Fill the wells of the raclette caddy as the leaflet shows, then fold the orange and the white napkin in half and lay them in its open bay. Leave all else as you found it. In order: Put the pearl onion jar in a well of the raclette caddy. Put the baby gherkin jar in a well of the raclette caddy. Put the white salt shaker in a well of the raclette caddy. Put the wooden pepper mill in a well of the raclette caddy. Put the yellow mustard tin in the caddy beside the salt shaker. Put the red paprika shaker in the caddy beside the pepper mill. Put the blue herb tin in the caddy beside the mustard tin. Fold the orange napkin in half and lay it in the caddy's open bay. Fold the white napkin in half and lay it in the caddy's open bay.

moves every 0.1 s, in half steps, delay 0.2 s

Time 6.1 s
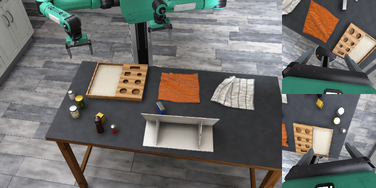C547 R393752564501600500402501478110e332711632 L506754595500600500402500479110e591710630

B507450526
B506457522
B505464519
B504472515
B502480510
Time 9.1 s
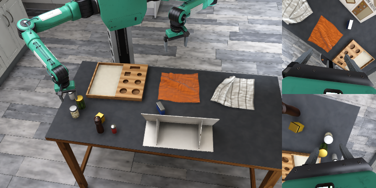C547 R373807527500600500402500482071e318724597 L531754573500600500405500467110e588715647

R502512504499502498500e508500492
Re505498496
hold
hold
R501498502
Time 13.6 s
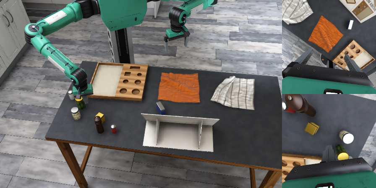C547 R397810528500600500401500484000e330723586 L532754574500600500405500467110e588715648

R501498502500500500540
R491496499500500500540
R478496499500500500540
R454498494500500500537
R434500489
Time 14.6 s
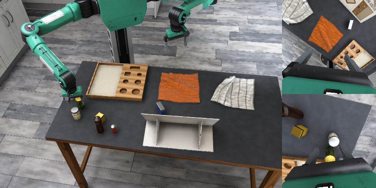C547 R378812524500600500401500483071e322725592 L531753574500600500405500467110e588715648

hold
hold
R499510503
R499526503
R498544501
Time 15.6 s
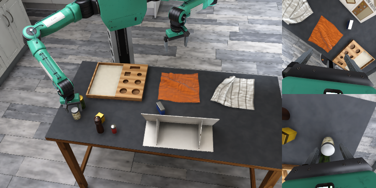C547 R375826523500600500401500483071e324730590 L531754574500600500405500467110e588715648

L502498504
R502498504498500501468
hold
hold
R501496502
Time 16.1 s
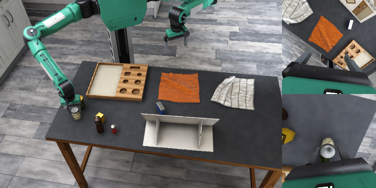C547 R375827523500600500401500483045e325730590 L531754574500600500405500467110e588715648

hold
R501496502500500500491
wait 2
R502482504
R506466504
R523444508e507476495
R544432511
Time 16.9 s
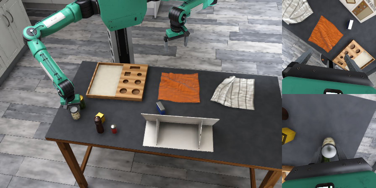C547 R376823523500600500401500483045e324730591 L531754574500600500405500467110e588715648

R573436517
R595456522
R607474526
R610488529e558488458
R609494536e561488459
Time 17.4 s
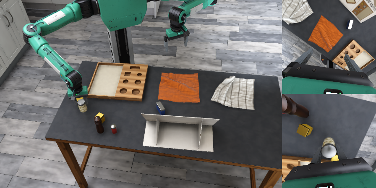C547 R395812527500600500401500483045e330724586 L531753574500600500406500467110e588715648

R609494545e563494460
R603496556e557494467
R597496563e556494469
R589496570e552496473
R583496577e552494475
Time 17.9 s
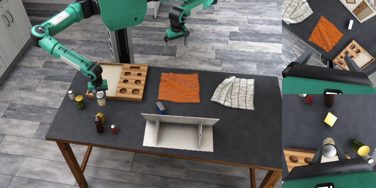C547 R422812539500600500401500483045e344721577 L531754574500600500405500467110e588715648

R578498584
R573496588
R568500586
R559504577e555498481
R543508553
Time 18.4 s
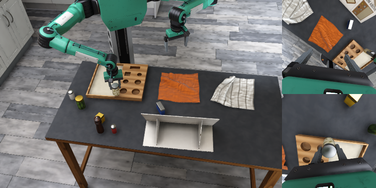C547 R442812561499600500401499483045e357721572 L532754574500600500405500467110e588715648

R525508533
R509506516
hold
R499498503
hold
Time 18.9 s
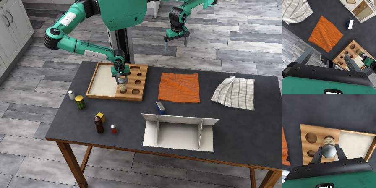C547 R448814568500600500401500483045e363721570 L532754574500600500405500467110e588715648

hold
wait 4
R496498502
hold
R498498501
hold
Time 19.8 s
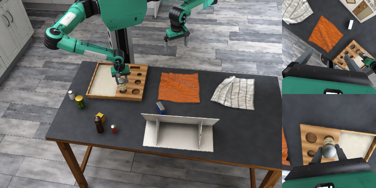C547 R448814568500600500401500483045e363721570 L532754574500600500405500467110e588715648

hold
R500506500
R500514500
R500520500
R500518500
R500518500
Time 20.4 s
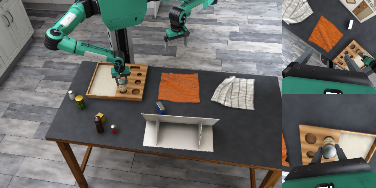C547 R448817568500600500401500483045e364723569 L532754574500600500405500467110e588715648

R499518503
R499520503
R498522501
R498522501
R499518503
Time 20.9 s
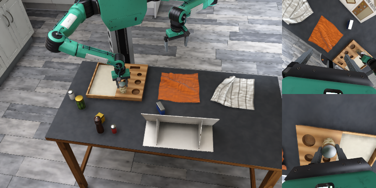C547 R448823568500600500401500483045e365726569 L532754574500600500405500467110e588715648

hold
hold
hold
R499504503500500500517
hold
hold
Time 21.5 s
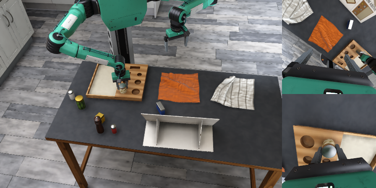C547 R448824568500600500401500483045e365727569 L532754574500600500405500467110e588715648

R501498502
hold
hold
hold
R499486503
R496472502500500500513e496480502
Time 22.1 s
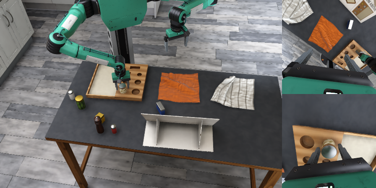C547 R448825568500600500401500483062e365728569 L532754574500600500405500467110e588715648

R489450500
R475434502
R450432504
R426442506
R407462507e407482542
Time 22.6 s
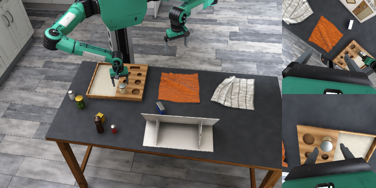C547 R443813568500600500401500483075e357720572 L532754574500600500405500467110e588715648

R398480507e408492549
R396492501e406502554
R397496492e412510558
R398498481e419512559
R401498468e427514558
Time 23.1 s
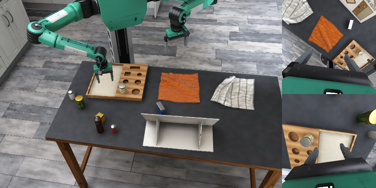C547 R417807568500600500401500483075e332719585 L531753574500600500406500467110e588715648

R407498457e438512553
R411500449e454512544
R417498440
R422498436e474518526
R430504439e485524515
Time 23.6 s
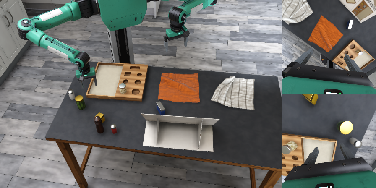C547 R393807556500600500401500483075e316722599 L531753574500600500406500467110e588715648

R440510447e492516508
R459514465
R477514482
R493508494
hold
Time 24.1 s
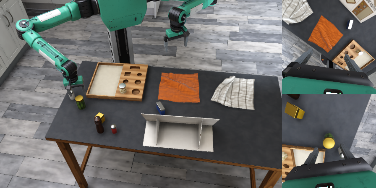C547 R380810544500600500401500483075e313726602 L531754574500600500405500467110e588715648

hold
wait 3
R503496503
hold
hold
hold
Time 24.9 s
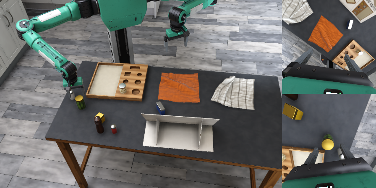C547 R380811543500600500401500483075e313726602 L531754574500600500405500467110e588715648

R502510504
R503526503
R504544505
R504552505
R504548505
R503534503
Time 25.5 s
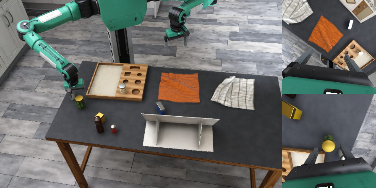C547 R380818544500600500401500483075e315728600 L531754574500600500405500467110e588715648

R503516503
hold
hold
R501498502500500500468
hold
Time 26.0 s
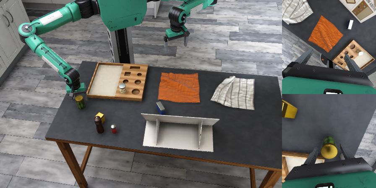C547 R381824544500600500401500483075e316730599 L531754574500600500405500467110e588715648

hold
hold
hold
R499496503500500500491
hold
hold
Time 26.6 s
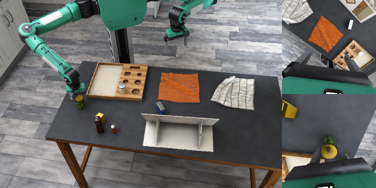C547 R381824544500600500401500483050e316730599 L531754574500600500406500467110e588715648

hold
R503484503
R510470502e505486496
R530452504
R557442506
R584446507
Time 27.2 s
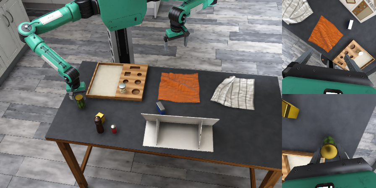C547 R383819544500600500401500484050e316728598 L531754574500600500405500467110e588715648

R600458509
R610472512e568482440
R611480511e576482439
R611486511e581484441
R611490511e587492443
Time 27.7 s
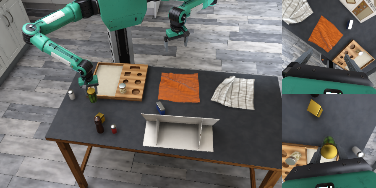C547 R411810546500600500401500483050e330723586 L531754574500600500405500467110e588715648

R611492511e593494447
R611494511
R610496512
R610496513
R610496513e599504466
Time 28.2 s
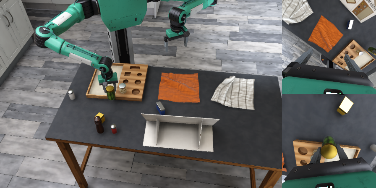C547 R437809548499600501401500483050e353722573 L532754574500600500405500467110e588715648

R609496516e601502472
R609496521497500499500e603504477
R603498527e598504484
R581496532e578506490
R553496536e552506495
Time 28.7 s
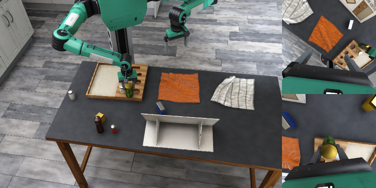C547 R466809553499600500401499483050e379722566 L532754574500600500405500467110e588715648

R513498545e513500499
R485502550e487496501
R476508541
R481512528
R491508515
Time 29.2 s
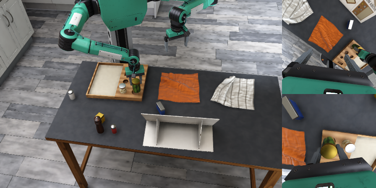C547 R470810563500600499401500483050e383722566 L532753574500600500405500467110e588715648

hold
hold
hold
hold
hold
hold
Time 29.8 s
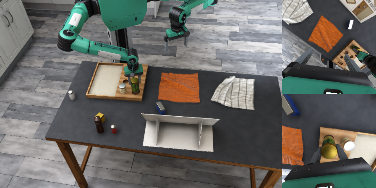C547 R469811565500600500401500483050e382722566 L532754574500600500405500467110e588715648

hold
R498498501
R496498500
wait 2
R499498503
hold
R499500503
R499508503
R501518502
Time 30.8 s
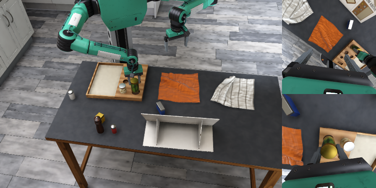C547 R468811565500600500401500483050e382723566 L532754574500600500405500467110e588715648

R501522502
R500522500
R498522501
R497524503
R499524503e508514499
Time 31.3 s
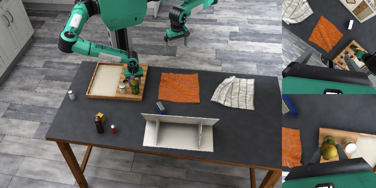C547 R469817565500600500401500483050e383726566 L532754574500600500406500467110e588715648

R499522503e508514499
R499512503e506510499
Re506508499
hold
hold
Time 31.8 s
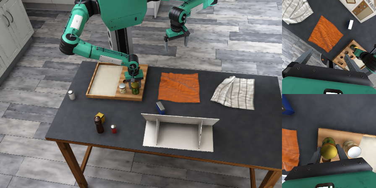C547 R469821565500600500401500483050e384728566 L532754574500600500405500467110e588715648

R496508502500500500517
hold
R498504501
hold
R499496503
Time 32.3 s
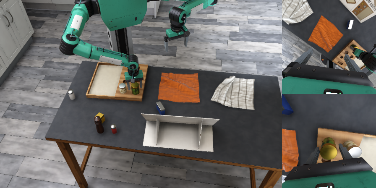C547 R468823565500600500401500483067e384729566 L532754574500600500405500467110e588715648

hold
hold
hold
R498486501
R499470503500500500494
R497442503e494468502
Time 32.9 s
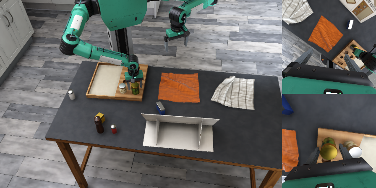C547 R469822565500600500401500483067e383728566 L532754574500600500405500467110e588715648

R492422508e485456504
R480408515e466450508
R465408526e453450512
R444432537e441462515
R428458546e429476517
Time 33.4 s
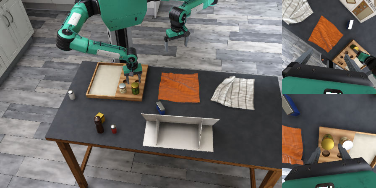C547 R466805567500600500401500483061e376717567 L532754574500600500405500467110e588715648

R411482541e414488522
R399492528
R392498516
R389500506
R390498497e396510551
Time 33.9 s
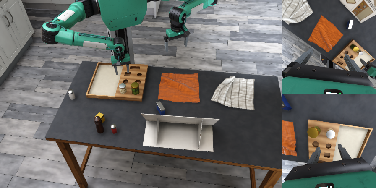C547 R445797575500600499401500483061e353714574 L532754574500600500405500467110e588715648

R390496493e397510560
R391496490e398518566
R392498488e406520571
R393498485e412520575
R393498483e417526579
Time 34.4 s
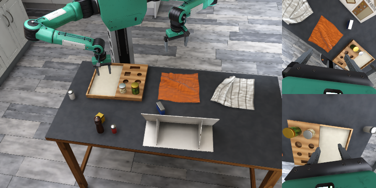C547 R413797573500600500401500483061e325718591 L531753574500600500406500467110e588715648

R393500483e427530579
R393504483e435532581
R394510482e443532579
R397516483
R400528484
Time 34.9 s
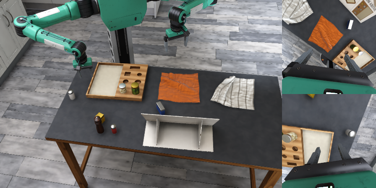C547 R388797568500600500401500483061e305726614 L531754574500600500405500467110e588715648

R407540486501500502500
R424554489
R447562493
R472552497
R491536499
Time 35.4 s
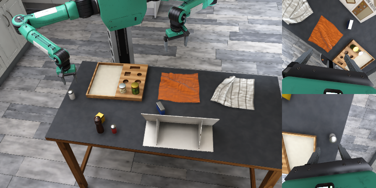C547 R364808564500600500401500483061e298733627 L531753574500600500405500467110e588715648

hold
R502504504
hold
hold
hold
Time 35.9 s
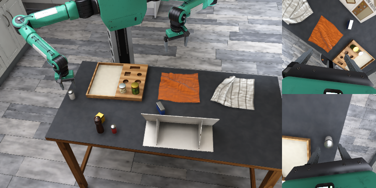C547 R362815564500600500401500483061e298733626 L531754574500600500405500467110e588715648

hold
hold
R503496503
hold
R503496503
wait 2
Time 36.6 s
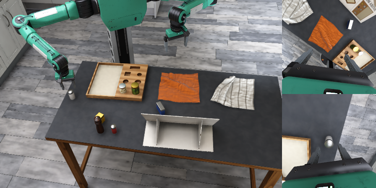C547 R362815564500600500401500483061e298733626 L531754574500600500405500467110e588715648

hold
R501504502
R501514502
R499530503
R499540503
R499544503
R499542503
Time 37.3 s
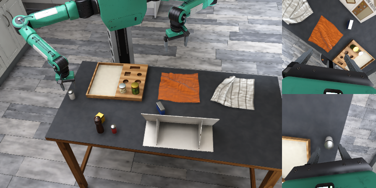C547 R362821564500600500401500483061e299733624 L531754574500600500405500467110e588715648

R502532504
R502522504
hold
hold
R501498502
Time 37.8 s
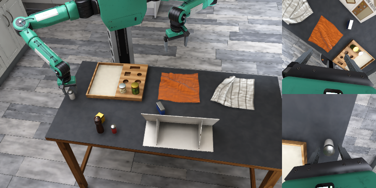C547 R362829564500600500401500483061e301733621 L531754574500600500405500467110e588715648

R501498502500500500468
hold
hold
hold
hold
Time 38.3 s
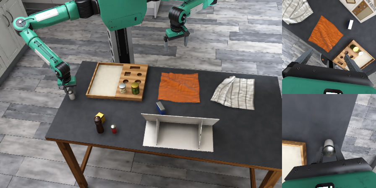C547 R362829564500600500401500483035e301733621 L531753574500600500405500467110e588715648

hold
R501498502500500500490
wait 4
R503484503
R509468505
R531450511
R558442519
R585446526
R602460530
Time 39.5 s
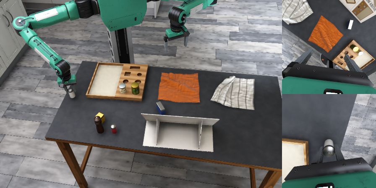C547 R366822565500600500401500483035e301732621 L531753574500600500405500467110e588715648

R610474533
R610482533
R610488533499500498500
R611490535
R613494534
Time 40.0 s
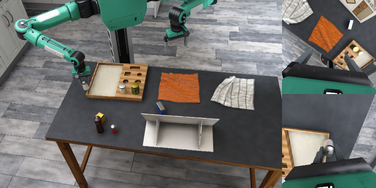C547 R392814573499600500401499483035e312729603 L531754574500600500406500467110e588715648

R613496534
R613498534e601492415
R610498533
R610498533
R608500534
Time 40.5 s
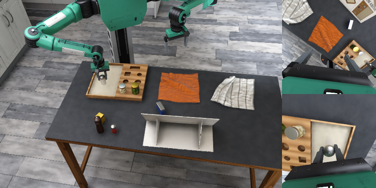C547 R421813581500600500401500483035e337728581 L531754574500600500405500467110e588715648

R605502531e615508448
R593504529e604504459
R566506522
R539508514
R516504506
